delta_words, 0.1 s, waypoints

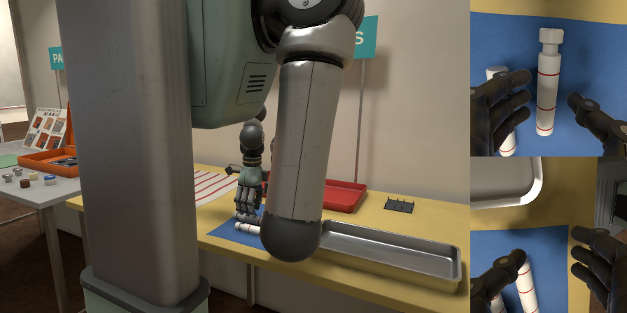R 125 422 839, 0 100 0, -54 0 -84, 48, tips 0 -33 145, 23 32 147, 0 32 146, -23 32 146. L 46 428 1019, 0 100 0, 55 0 84, 38, tips 0 29 145, 23 -27 147, 0 -27 147, -23 -27 147. Base. Camera 1281, -1 24 97, 100 2 0

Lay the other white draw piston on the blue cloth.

R right 0 tipaway 0 close 1t500500500i500500500m500500500r500499500 L right 1 down 9 near 1 cw 1 close 1t500499499i500500500m500500500r500500500 B500500500
